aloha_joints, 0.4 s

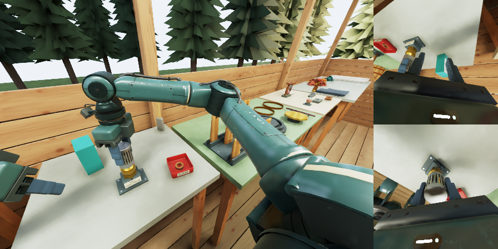R joints 101 23 -86 91 101 -98 -162, 458 -62 920, -1 1 -100, 78 -62 -1, 45. L joints 117 48 -94 127 93 -72 47, 405 100 956, 40 -28 -88, 57 82 0, 53. Torso joints 246. Base. Camera 103 -52 1199, 71 -50 -50, -57 -82 0
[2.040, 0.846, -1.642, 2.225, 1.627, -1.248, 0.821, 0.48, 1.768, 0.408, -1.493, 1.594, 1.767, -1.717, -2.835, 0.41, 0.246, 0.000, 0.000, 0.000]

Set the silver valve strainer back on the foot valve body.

[2.039, 0.845, -1.643, 2.222, 1.628, -1.248, 0.818, 0.48, 1.758, 0.407, -1.501, 1.601, 1.754, -1.708, -2.829, 0.32, 0.245, 0.000, 0.000, 0.000]
